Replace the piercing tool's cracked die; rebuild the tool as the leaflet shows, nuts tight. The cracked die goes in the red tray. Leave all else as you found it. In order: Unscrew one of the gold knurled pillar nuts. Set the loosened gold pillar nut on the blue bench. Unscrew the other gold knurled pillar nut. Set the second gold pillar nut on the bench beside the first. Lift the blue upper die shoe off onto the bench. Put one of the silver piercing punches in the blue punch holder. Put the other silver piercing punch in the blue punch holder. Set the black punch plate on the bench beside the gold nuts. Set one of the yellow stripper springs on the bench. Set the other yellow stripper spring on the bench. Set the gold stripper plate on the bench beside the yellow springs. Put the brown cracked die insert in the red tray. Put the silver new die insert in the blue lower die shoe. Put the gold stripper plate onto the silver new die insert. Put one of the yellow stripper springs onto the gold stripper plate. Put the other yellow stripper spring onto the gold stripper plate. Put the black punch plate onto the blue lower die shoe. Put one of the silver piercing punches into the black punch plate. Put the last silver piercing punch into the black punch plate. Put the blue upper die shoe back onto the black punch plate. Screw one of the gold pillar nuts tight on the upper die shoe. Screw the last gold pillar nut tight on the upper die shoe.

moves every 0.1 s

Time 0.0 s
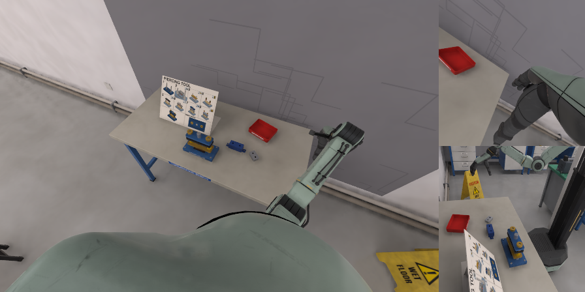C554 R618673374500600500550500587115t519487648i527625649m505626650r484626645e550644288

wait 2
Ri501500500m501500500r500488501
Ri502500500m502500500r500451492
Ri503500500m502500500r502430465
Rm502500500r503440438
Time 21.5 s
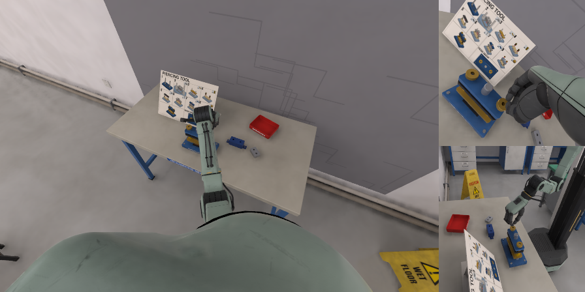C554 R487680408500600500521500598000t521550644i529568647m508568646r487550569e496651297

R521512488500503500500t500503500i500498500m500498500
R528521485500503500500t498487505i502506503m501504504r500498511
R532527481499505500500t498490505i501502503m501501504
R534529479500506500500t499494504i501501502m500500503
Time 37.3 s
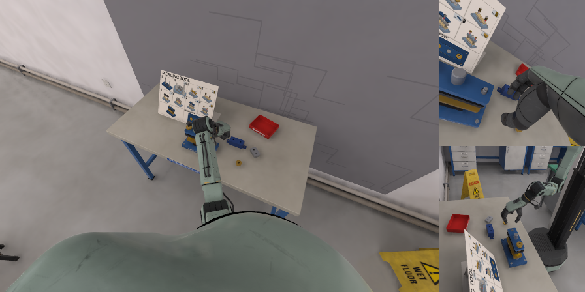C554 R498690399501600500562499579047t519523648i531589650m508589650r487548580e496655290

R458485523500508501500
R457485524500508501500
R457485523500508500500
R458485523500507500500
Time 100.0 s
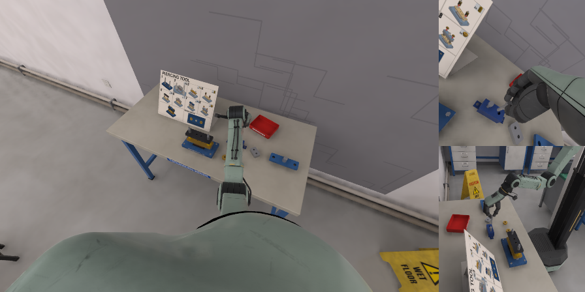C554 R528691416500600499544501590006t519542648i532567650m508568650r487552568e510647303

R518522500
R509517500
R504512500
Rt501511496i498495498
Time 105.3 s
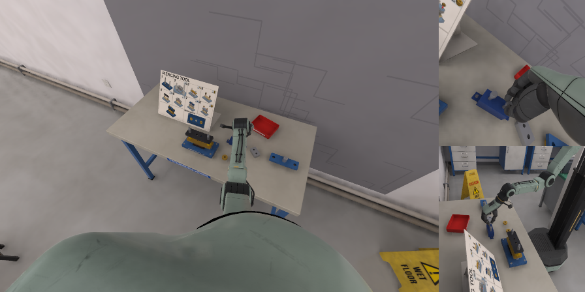C554 R532708416498600498544502590007t519542649i531568650m508568650r487552568e512647303

Rt500499500i500501500m500501500
hold
Rt500499500i500501500m500501500
R500499500t500499500i500501500m500501500
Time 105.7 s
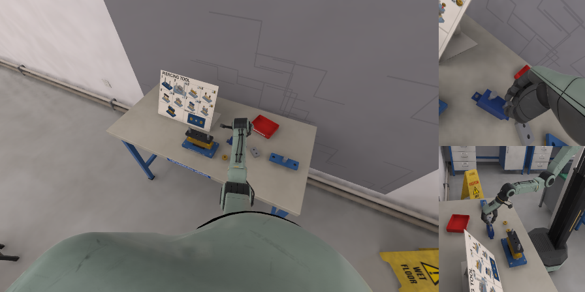C554 R532708416498600498544502590011t519540649i531569650m508570650r487552568e512647303

R500494500t500497500i500503500m500503500
R500488500t500494500i500508500m500507500r500499503
R499479500t500491500i500511500m500510500r500499506
R496471500t501490500i500512500m500511500r500499506
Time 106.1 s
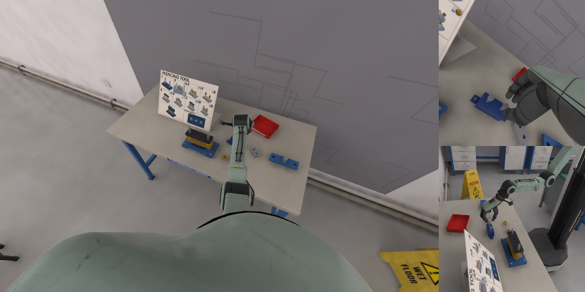C554 R532703416498600498544502590023t519534649i531576650m508576650r487551570e512647303

R488467500t501489500i500511500m500511500r500499507
R478468499t500489500i500511500m500511500r500499506
R466472500500500499500t500489500i500511500m500511500r500498505
R457477500t500489500i500511500m500511500
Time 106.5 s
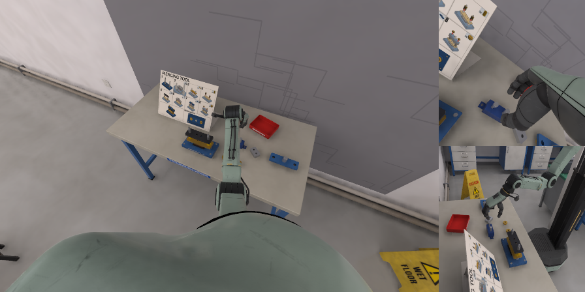C554 R523689416499600499544501590051t519521649i531591650m508590650r487549578e508647303

R452484499t500491500i500508500m500509500
R450489499t500496500
R450494500500499500500
R450496500
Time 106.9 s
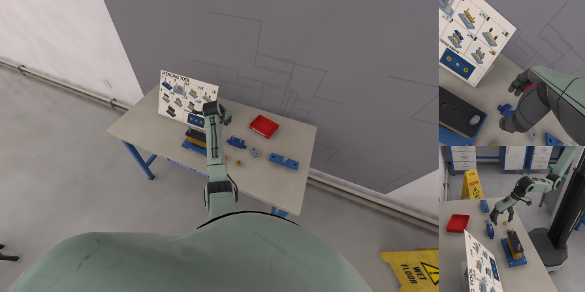C554 R498683416500600499544501590066t519513649i531599650m508599650r487548579e499646304

R450499499500500500500
R451502499
R454508500
R460515500
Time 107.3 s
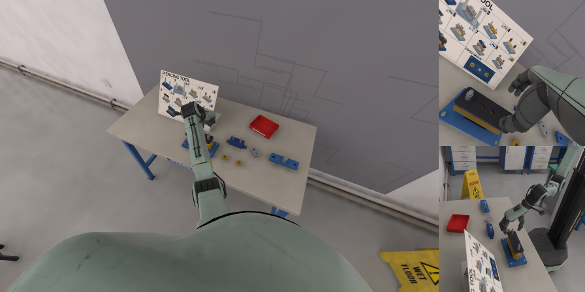C554 R477686416500600499544501590066t519513649i531599650m508599650r487548579e490644305

R471521499
R482525499501500500500
R492526500
R498525500
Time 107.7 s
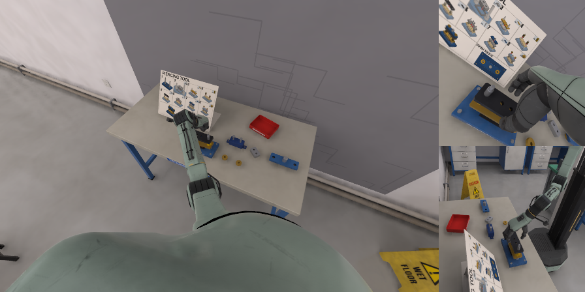C554 R470695416500600500544500590066t519513649i531599650m508599650r487548579e486644305

R500518500
R500511499
R500505500
hold
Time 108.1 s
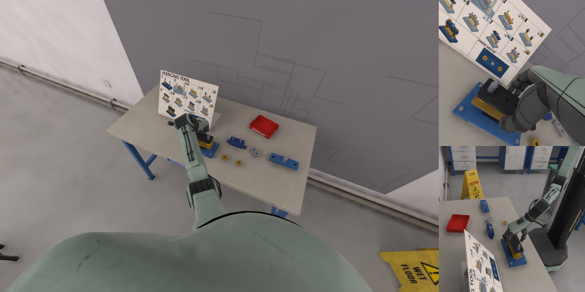C554 R470701416500600500544500590066t519513649i531599650m508599650r487548579e486644305

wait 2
Rt500503500i500498500m500498500
Rt500507500i500495500m500495500
Rt500506500
Rt500505500i500495500m500495500
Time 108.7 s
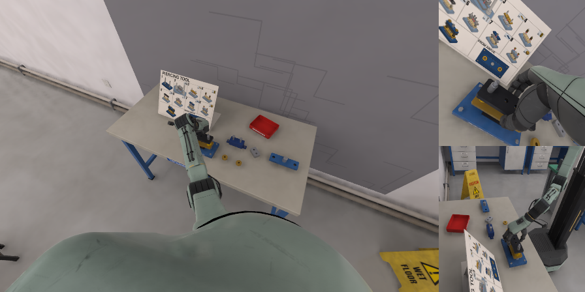C554 R470701416500600500544500590059t519518649i531595650m508596650r487548579e486644305

Rt500504500i500494500m500495500
Ri500494500m500495500
Rt500498500i500494500m500495500
Rt500505499i499496499m500498499
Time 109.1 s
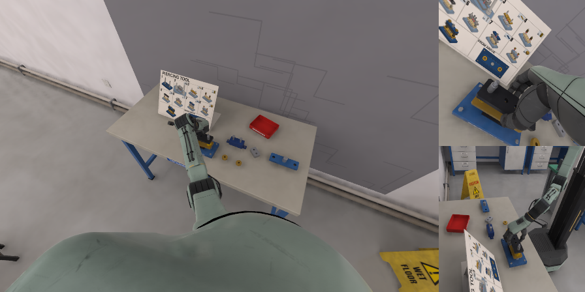C554 R470701416500600500544500590051t519520649i531590651m508591650r487548579e486644304

R500500499t501520497i499490498m500492498r500500497
Rt503533492i498485496m499487496r500500496
Rt503536491i498482496m499485496
Rt503536490i498480495m499483495r500500497
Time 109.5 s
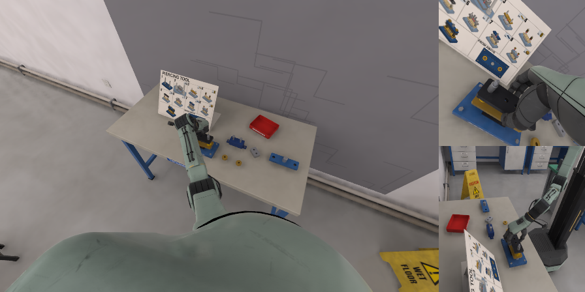C554 R470701416500600500544500590048t519523648i531589650m508590649r487548576e486644304

Rr500500497
Rr500500497
Rr500501497
R500498500r500501497
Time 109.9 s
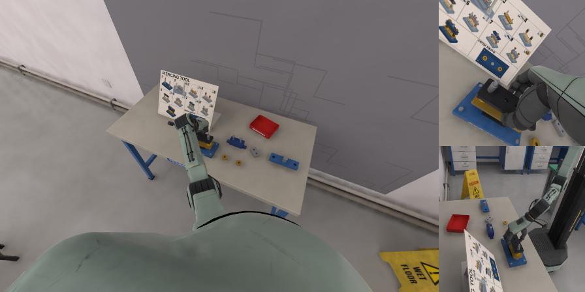C554 R470701416500600500544500590048t519523649i531589650m508590649r487549572e486644304

R500494500
R500487500r500501497
R500476500
R500466500
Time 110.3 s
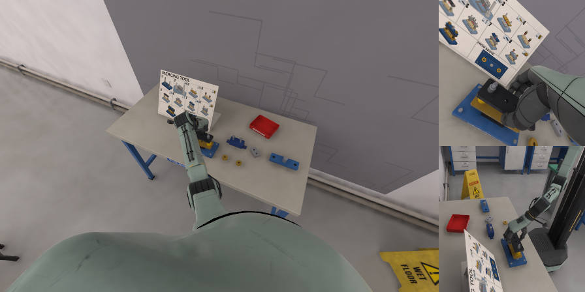C554 R470697416500600500544500590048t519523649i531589650m508589649r487550569e486644304

R500460499r500502499
R501460499
R505466497
R511473494
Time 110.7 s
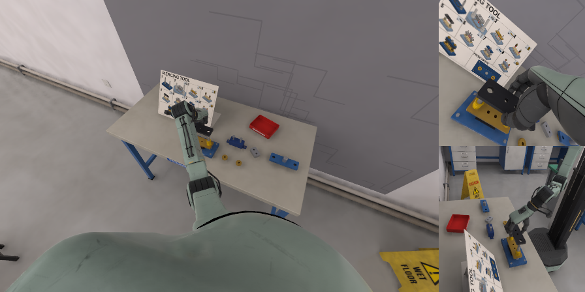C554 R471682415500600501544500590048t519523649i531589650m508589649r487552568e486643305

R521483488
R531490482
R538499477
R541505475
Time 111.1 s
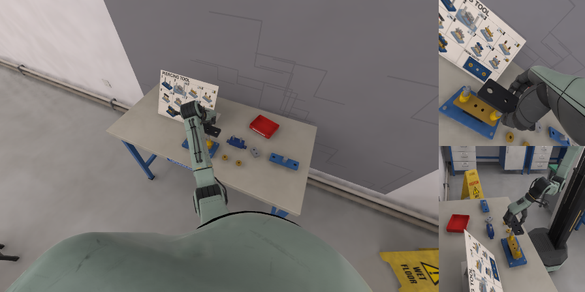C554 R483678408500600501544500590047t519523649i531589650m508589649r487552568e492649299

R543511474
R542513475
R540517476
R538522478
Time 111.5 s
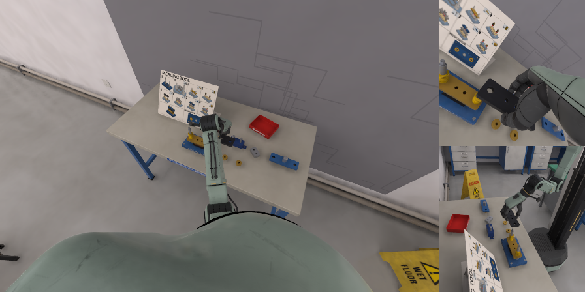C554 R502685397500600500544500590047t519523649i531589650m508589649r487552568e500657287

R535528479
R530532481
R522534486
R515534491
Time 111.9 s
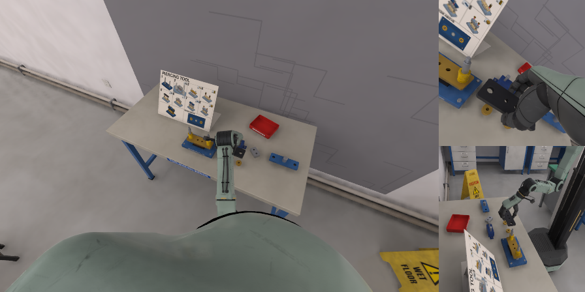C554 R514698390500600500544500590048t519522649i531589650m508589649r487552568e504661276

R509528495
R504521497500501500500
R502515498
R501510498
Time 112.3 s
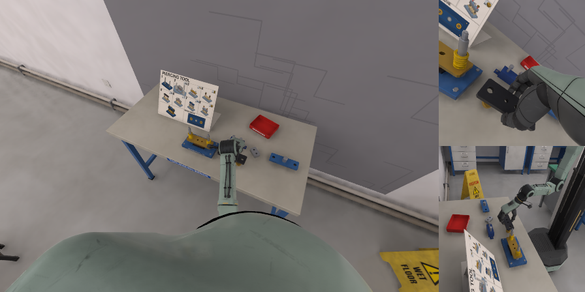C554 R518711387499600500545501590048t519523649i531589650m508589650r487552568e505662273

R500504499
hold
hold
R500497499
R500498499
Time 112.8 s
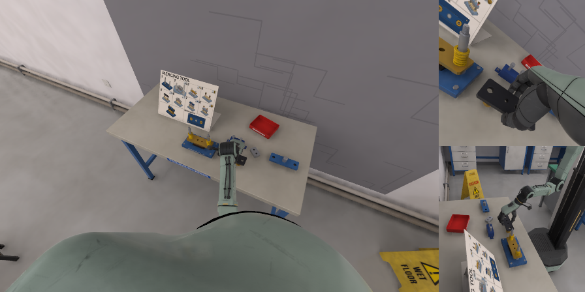C554 R518713387500600500545500590048t519523649i531589650m508589649r487552568e505662272

R500502500
R500507500499501499500
R500510500
R499511500
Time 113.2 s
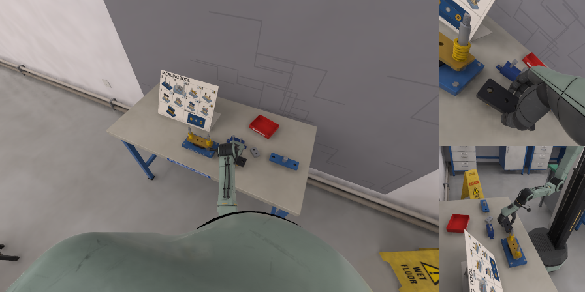C554 R518717387500600499545501589048t519523649i531589650m508589649r487552568e505662273

R500509499
R500505499500500500500
R500501500
hold
hold
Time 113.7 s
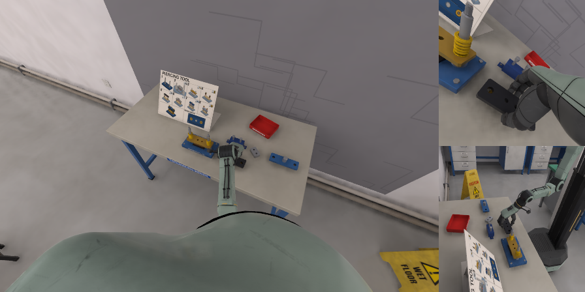C554 R518721388500600499545501589048t519522649i531589650m508589649r487552568e505662273

R500500500t502527493i499485497m500487496
Rt501509499i500495499m500496499
R500500499t500499500i500501500m500501500
hold
Ri500501500m500501500
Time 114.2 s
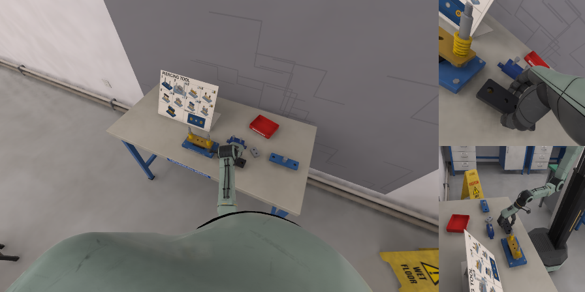C554 R518721388500600499545501589052t519520649i531591650m508591650r487552568e505662273

R500499499t500500499i500501500m500501500
R500494499t500498500i500503500m500503500
R499487500t500493500i500507500m500507500r500499503
R498477501t500492500i499509500m500509500r500499506
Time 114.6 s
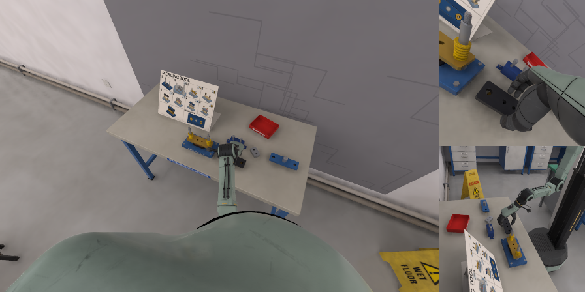C554 R517716388500600499545501589061t519516649i531596650m508596650r487551569e505662273

R495470503t500494500i500506500m500506500r500499506
R484468509t501498500i500502500m500501500r500499506
R473470515i500499500r500498505
R464475520500499500500r500498505
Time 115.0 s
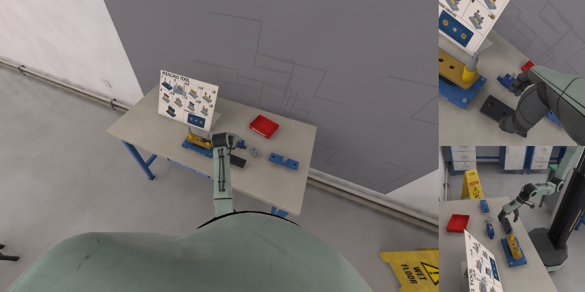C554 R509703393500600499545500589068t520512649i531599650m508599650r487549577e503660278

R457481523t500501500
R454486525
R454488526
R454490526
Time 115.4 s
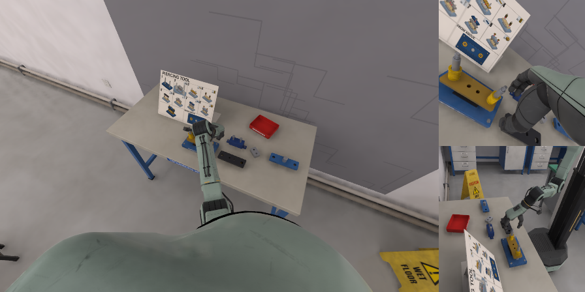C554 R489697404501600499545501589067t520513649i531599650m508599650r487548579e496654290

R454491526
R454491525501499501500
R454491525
R457495524
